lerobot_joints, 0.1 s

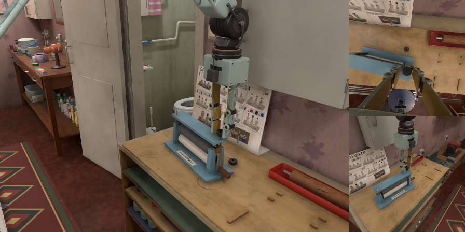R joints 4 37 99 0 44 1, 813 -55 188, 0 0 -100, -9 -100 0, 42. Torso joints 164. Base. Camera 151 -632 591, 58 72 -38, 78 -62 0
{"j1.pos": 4.1, "j2.pos": 36.9, "j3.pos": 99.2, "j4.pos": 0.3, "j5.pos": 43.9, "j6.pos": 0.7, "grip.pos": 24, "t1.pos": 164.3, "forward.pos": 0.0, "left.pos": 0.0, "turn_left.pos": 0.0}

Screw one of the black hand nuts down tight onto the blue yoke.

{"j1.pos": 4.1, "j2.pos": 37.0, "j3.pos": 99.2, "j4.pos": 0.2, "j5.pos": 43.9, "j6.pos": -19.8, "grip.pos": 24, "t1.pos": 164.3, "forward.pos": 0.0, "left.pos": -0.1, "turn_left.pos": 0.0}
